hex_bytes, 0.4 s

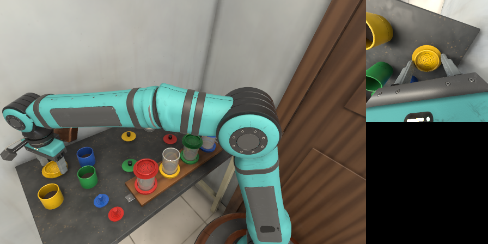R -365 588 426, 0 100 0, -94 0 33, 68. Camera 613, 7 63 77, 99 -12 0

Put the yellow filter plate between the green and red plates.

8018007AD8008008008DF
